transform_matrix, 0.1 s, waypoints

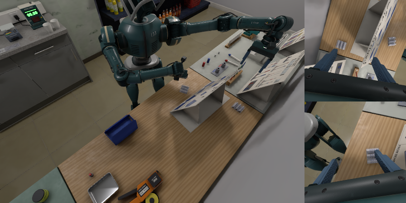R 303 180 151, -51 29 -81, 50 87 0, 95. L 497 505 325, 16 -25 -95, -83 -55 1, 87. Base. Camera 944 -151 866, -55 13 -82, 25 97 -2
right matrix: -0.704 0.497 -0.508 0.303 0.402 0.868 0.292 0.180 0.586 0.002 -0.810 0.151; gripper: 0.095
left matrix: 0.528 -0.834 0.162 0.497 -0.794 -0.552 -0.254 0.505 0.301 0.005 -0.954 0.325; gripper: 0.087
base: 0.000 0.000 0.000

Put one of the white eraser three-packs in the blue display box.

right matrix: -0.700 0.504 -0.506 0.303 0.409 0.864 0.294 0.181 0.585 -0.001 -0.811 0.150
left matrix: 0.523 -0.837 0.161 0.497 -0.797 -0.547 -0.255 0.505 0.301 0.005 -0.953 0.325
base: 0.000 0.007 -0.010
